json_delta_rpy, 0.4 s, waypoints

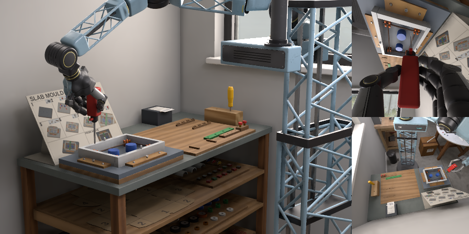R 538 538 1115, 30 -60 -74, 90 43 1, 36, tips 0 -31 175, 30 27 177, 0 28 177, -30 26 178. Base. Camera -1216 1607 1543, 75 -63 -23, -64 -76 -1

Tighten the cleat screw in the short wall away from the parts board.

{"arm": {"position": {"x": -41.7, "y": 32.4, "z": -29.8}, "rotation": {"roll": 0.1, "pitch": 0.0, "yaw": 1.1}, "grip": 0.14, "thumb": {"thumb_x": 0.0, "thumb_y": 28.3, "thumb_z": -11.7}, "index": {"index_x": 0.0, "index_y": -14.9, "index_z": -4.6}, "middle": {"middle_x": 0.0, "middle_y": -16.3, "middle_z": -4.5}, "ring": {"ring_x": 0.0, "ring_y": -13.3, "ring_z": -4.0}}, "base": {"forward": -0.1, "left": 0.0, "turn_left": 0.0}}
